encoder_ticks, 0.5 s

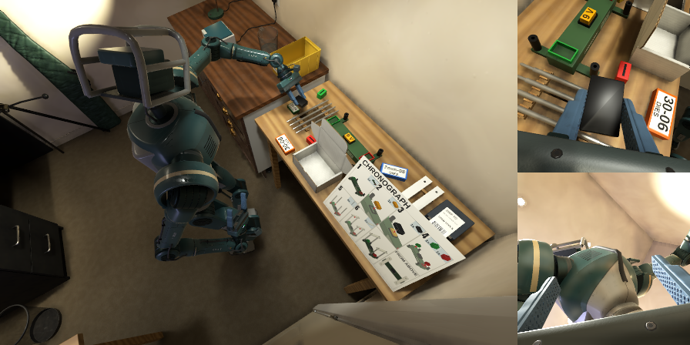R joints -40 11 2 94 -22 108 -47, 145 -187 1001, 23 53 82, 47 68 -57, 110. L joints 67 61 -82 85 -61 45 -58, 544 253 990, 33 -64 -69, -89 -45 -1, 40. Torso joints 492. Base. Camera 261 -576 1896, 0 49 -87, 96 -23 -13
1589,2170,2069,3118,1795,3273,1514,110,2808,2741,1117,3019,1348,2560,1382,40,492,0,0,2048

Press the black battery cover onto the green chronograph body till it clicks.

1588,2170,2070,3119,1795,3275,1513,110,2809,2744,1117,3024,1347,2559,1385,30,492,109,-16,1916
